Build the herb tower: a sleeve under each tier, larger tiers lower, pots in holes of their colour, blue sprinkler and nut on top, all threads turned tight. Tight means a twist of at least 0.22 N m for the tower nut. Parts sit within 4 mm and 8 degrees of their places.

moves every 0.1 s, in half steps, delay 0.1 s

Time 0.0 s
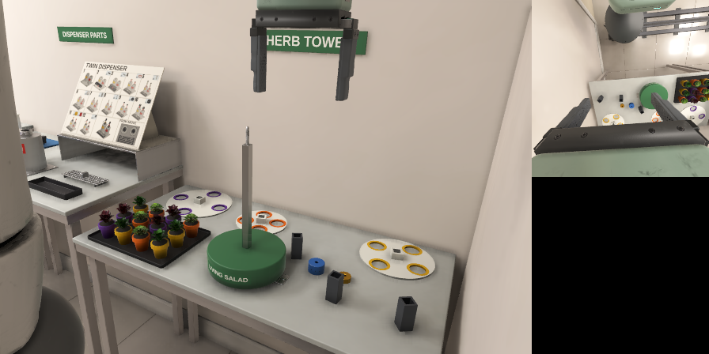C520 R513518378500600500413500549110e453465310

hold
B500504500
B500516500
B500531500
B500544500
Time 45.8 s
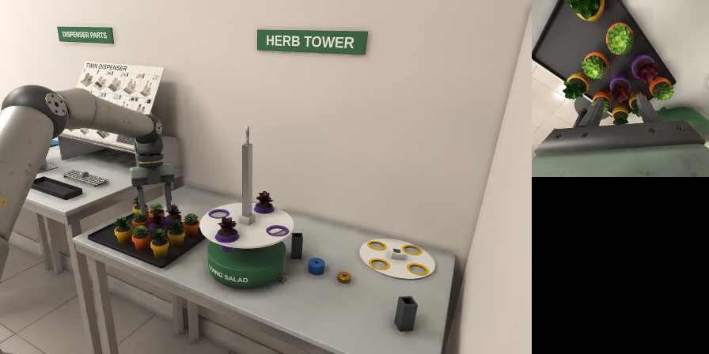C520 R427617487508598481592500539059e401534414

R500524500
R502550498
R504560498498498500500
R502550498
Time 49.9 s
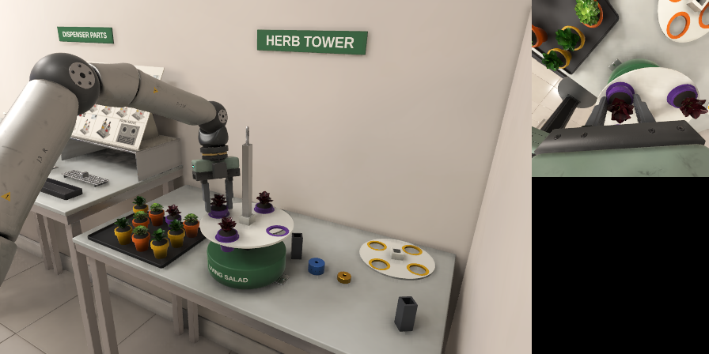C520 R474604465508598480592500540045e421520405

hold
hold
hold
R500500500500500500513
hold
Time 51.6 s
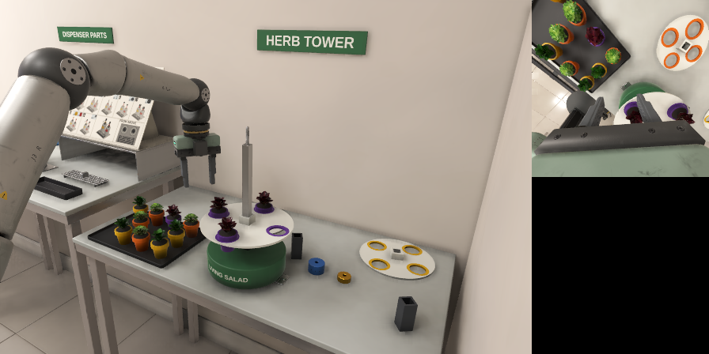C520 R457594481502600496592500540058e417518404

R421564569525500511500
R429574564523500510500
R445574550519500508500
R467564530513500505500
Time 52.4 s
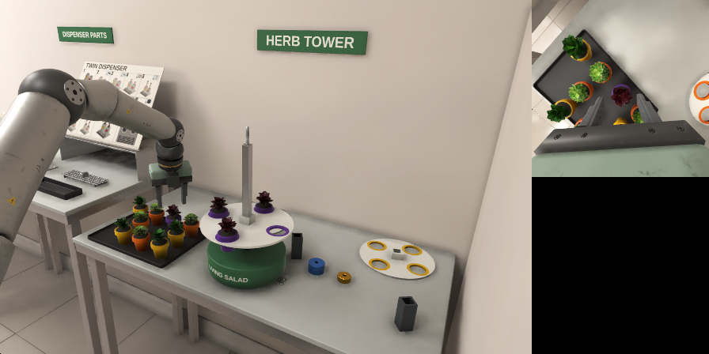C520 R435617501492598519592500539058e412526410

hold
hold
R500526502
R500552504
R500560504
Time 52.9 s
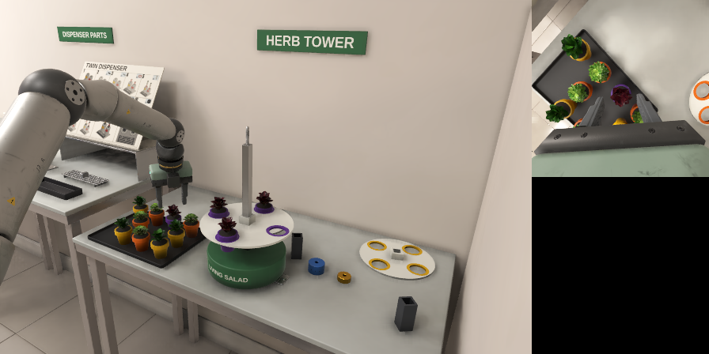C520 R435621501492598519592500539058e412529412

R500548504
R500530502
hold
hold
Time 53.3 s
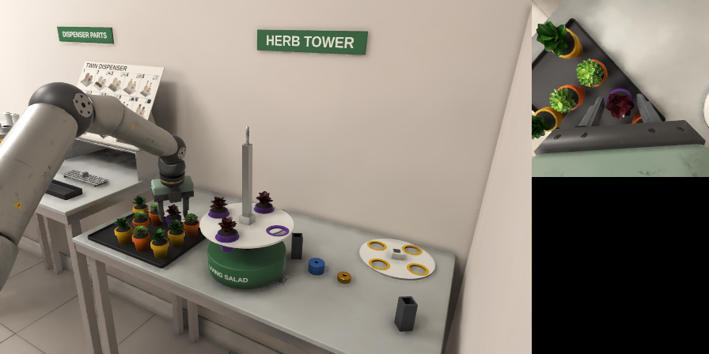C520 R435629502492598519592500539058e413532414

R498500500502500500483
hold
hold
hold
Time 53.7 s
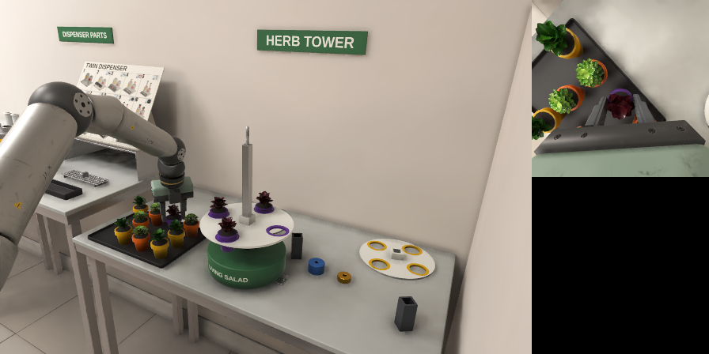C520 R435630502492598520592499539045e413532414

hold
R500498500500500500495
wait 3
R500472500
R502438498
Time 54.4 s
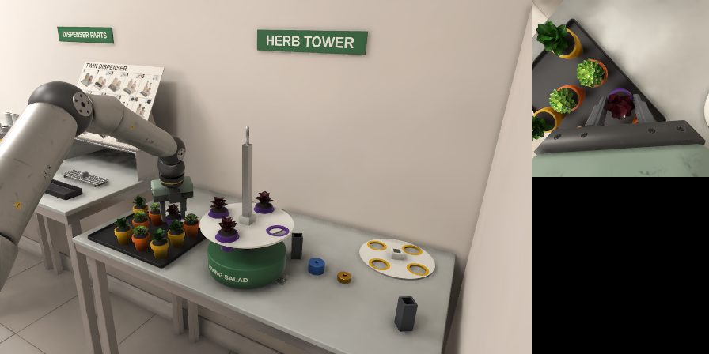C520 R435629502492598519592499539045e413532414

R504406485
R511390471e492438461
R519384454
R525390439498502500500
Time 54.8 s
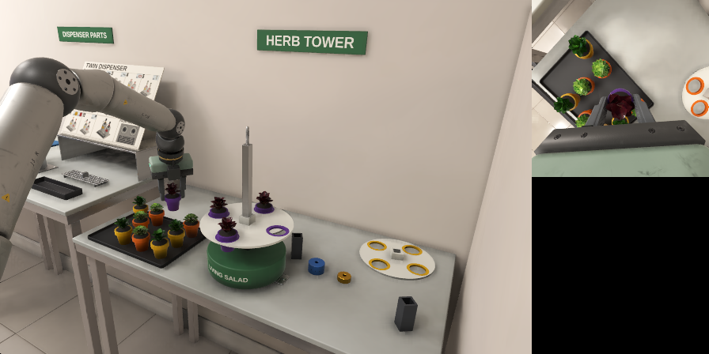C520 R437605496492598520592499539045e411518404

R532398428498504500500
R538404423498506500500
R543412417498508500500
R549418414500510500500
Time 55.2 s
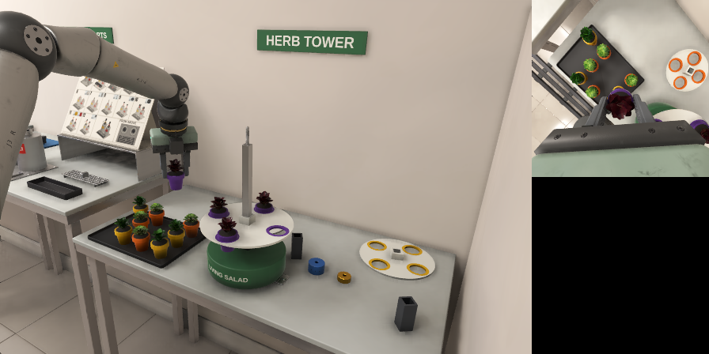C520 R446583479493598520594499535045e412502388

R557426411500512500500
R565434410498512500500
R573444410498512500500
R581452413500514500500
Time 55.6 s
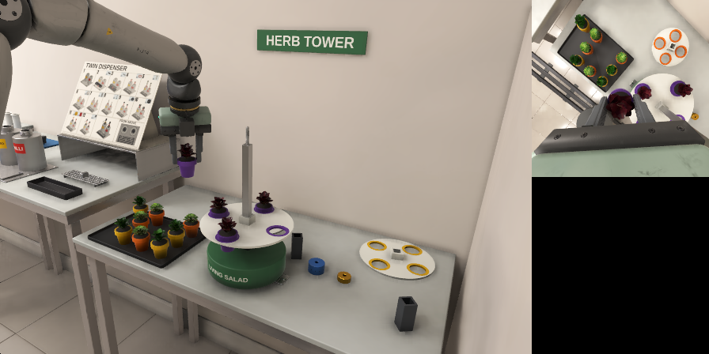C520 R460568460495598521596500526045e415492373

R592468417500514500500
R602484424498514500500
R610508442498516500500
R614530459500516500500
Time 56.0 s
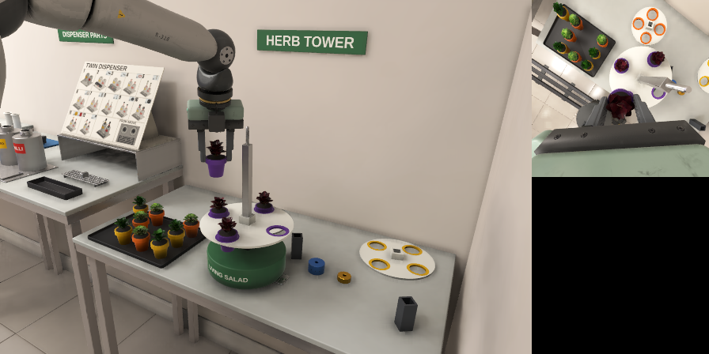C520 R481565443497598521599500515045e421491368

R613554482500516500500
R603572501500514500500
R589588518500512498500
R571594524500512498500
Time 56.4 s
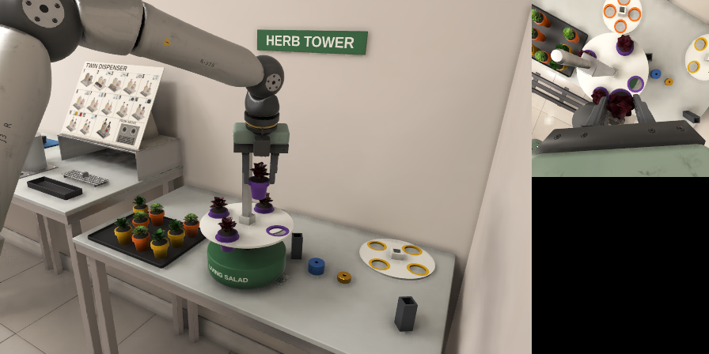C520 R504580443499598521600500505045e433500380

R547584521
R524566515
R507534509502502498500
hold
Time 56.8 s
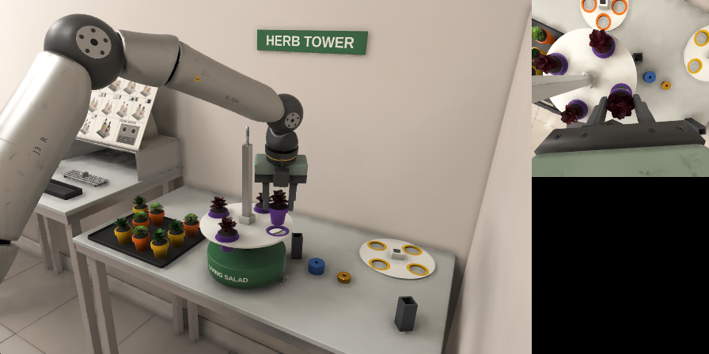C520 R511594446500598521600500501045e439507387

R498500500
hold
hold
hold
R500518498
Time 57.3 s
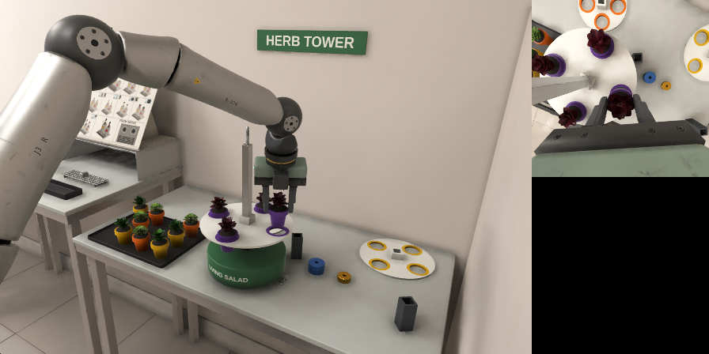C520 R511594446500598521600499501045e439507387

R500536498502500500500
R500544498
R500542498
R500536500
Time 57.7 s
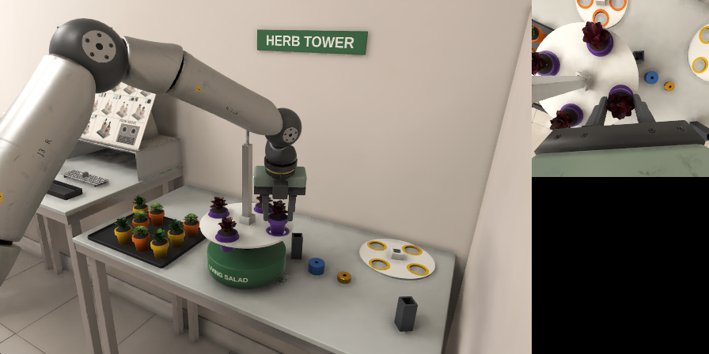C520 R511600446500598522600500501045e440508388

R500526500
R500512500
hold
hold
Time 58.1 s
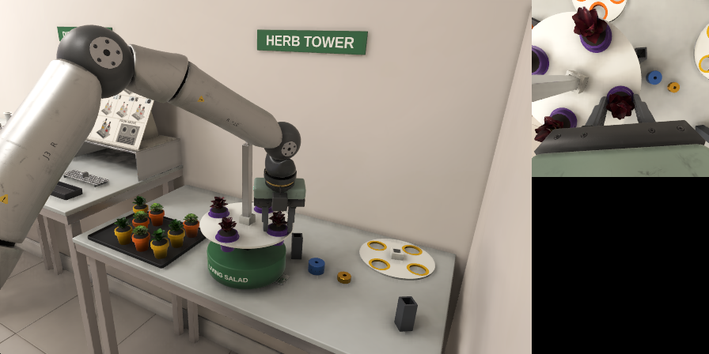C520 R511606446500598522600499501045e441510389

R500500500500500500513
hold
hold
hold
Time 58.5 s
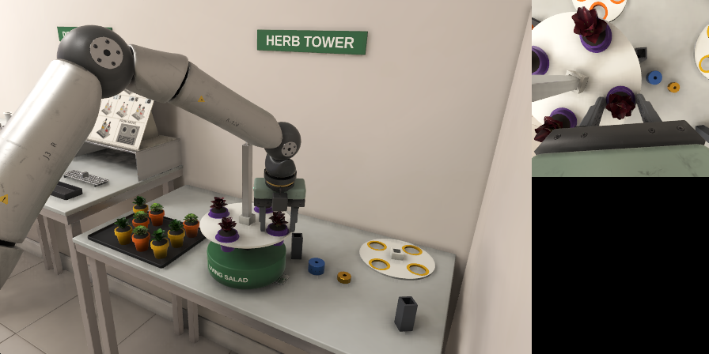C520 R511606446500598522600500501058e441510389

R500482498
R499452492
R507428489
R519422488
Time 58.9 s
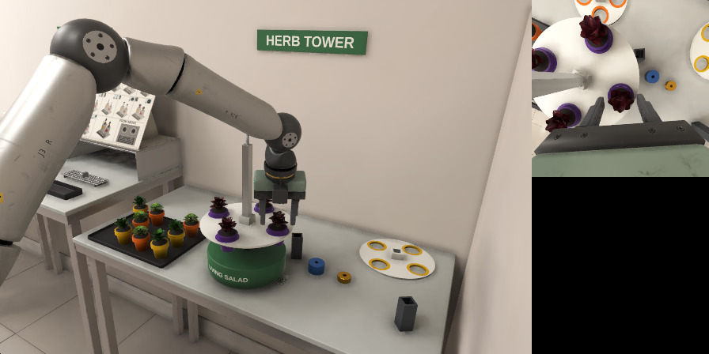C520 R511599444500598522600499501058e440508388

R549444489
R585484491
R607526500504494502500
R604554513513486505500
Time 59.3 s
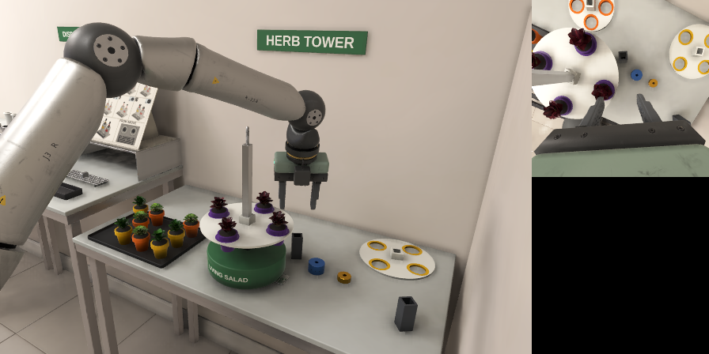C520 R527592443500597523600500502058e451513387

R583566527521474508500
R557568540532458513500
R526562549540450516500
R498558557544450517500
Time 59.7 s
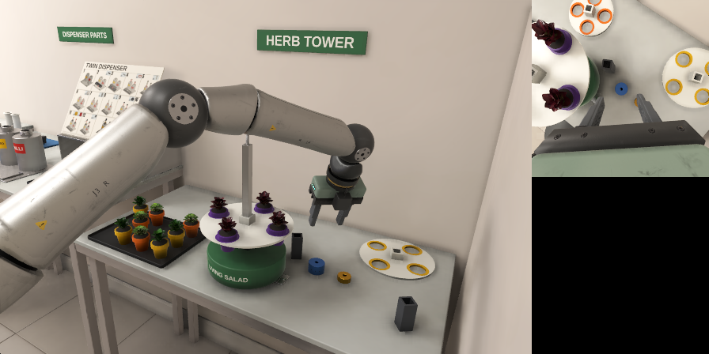C520 R540606451482590540595506531058e473532385

R473550561544450517500
R454542561542448517500
R450536554536456514500
R452534543525470509500
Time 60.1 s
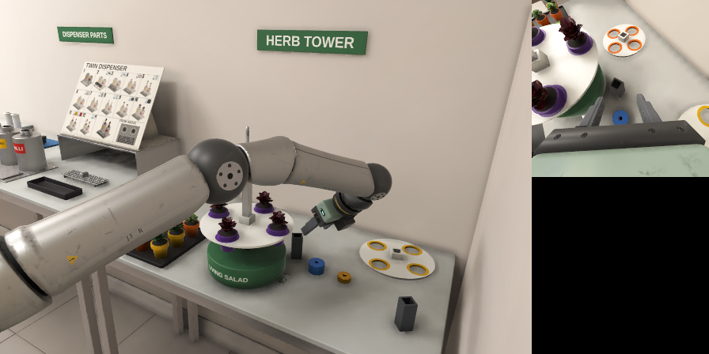C520 R532616463454572552577503564058e485553384

R465524526515484506500
R483512512506494503500
hold
R500500500
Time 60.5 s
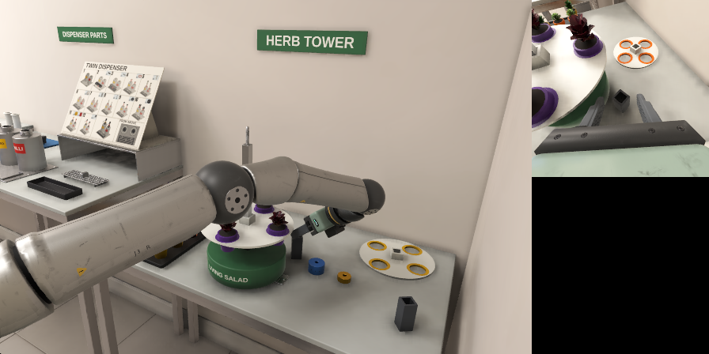C520 R527619467448567553572500570058e486557385

hold
hold
hold
R493528509
R484554518
